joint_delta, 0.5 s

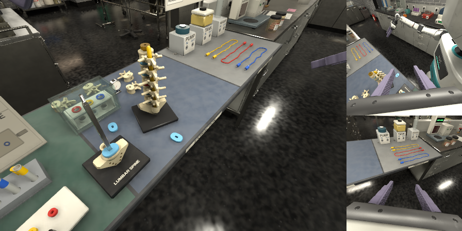R joints 69 51 -31 59 -105 76 -27, 686 -462 184, 67 27 -70, 37 -93 0, 78. L joints 120 62 -60 108 -43 89 -5, 324 145 426, 19 -70 -69, -97 -26 0, 67. Torso joints 371. Base. Head 5 46. Camera 150 7 441, 69 6 -72, 9 -100 0

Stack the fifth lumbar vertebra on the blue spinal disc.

R499501499504499499504500 L500501500500500500500500 B500500655
